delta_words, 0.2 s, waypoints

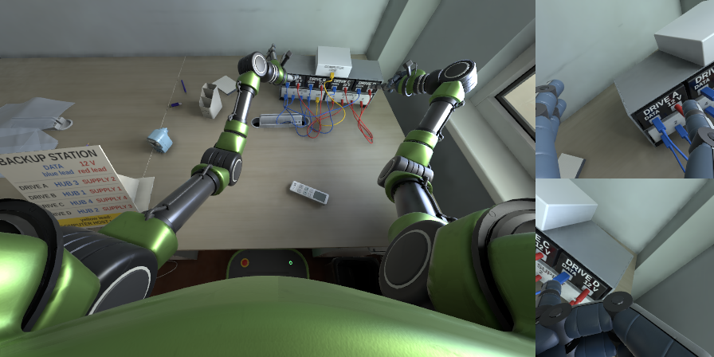R 509 437 714, -3 26 97, 74 -64 20, 14, tips 0 -81 143, 12 -49 67, -12 -51 67. L 69 437 776, 30 23 93, 74 56 -37, 126, tips 0 75 145, 12 -74 147, -12 -74 147. Base. Head 0 62. Camera 1415, 0 88 47, 100 0 0

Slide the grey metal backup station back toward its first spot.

R right 0 close 14t500603497i500548585m500549586 L right 0t500501500i500499500m500500500 B500500500 E500500
